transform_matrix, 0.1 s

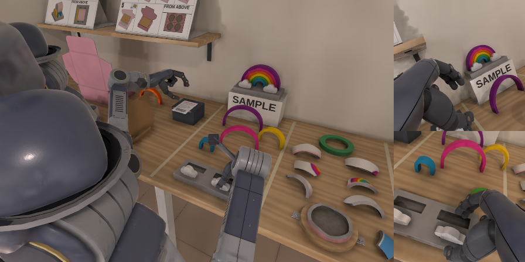R 458 -16 62, -21 39 -90, 91 41 -4, 58, tips 15 10 124, 23 83 126, 7 83 125, -10 40 66, -22 39 60. L 520 339 212, 66 -21 -73, -75 -17 -63, 48, tips 15 -15 124, 24 -78 125, 6 -79 125, -10 -40 66, -21 -39 59. Base. Camera 101 -403 576, 46 70 -55, 83 -56 -1
right matrix: -0.351 0.912 -0.211 0.458 0.827 0.408 0.388 -0.016 0.440 -0.039 -0.897 0.062; gripper: 0.058; thumb: 0.015 0.010 0.124; index: 0.023 0.083 0.126; middle: 0.007 0.083 0.125; ring: -0.010 0.040 0.066; little: -0.022 0.039 0.060
left matrix: -0.006 -0.755 0.656 0.520 -0.963 -0.171 -0.206 0.339 0.268 -0.633 -0.726 0.212; gripper: 0.048; thumb: 0.015 -0.015 0.124; index: 0.024 -0.078 0.125; middle: 0.006 -0.079 0.125; ring: -0.010 -0.040 0.066; little: -0.021 -0.039 0.059
base: 0.000 0.000 0.000

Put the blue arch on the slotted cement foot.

right matrix: -0.352 0.912 -0.209 0.468 0.829 0.408 0.383 -0.009 0.435 -0.039 -0.900 0.087; index: 0.023 0.082 0.126; ring: -0.010 0.040 0.065
left middle: 0.006 -0.078 0.125; little: -0.022 -0.039 0.059
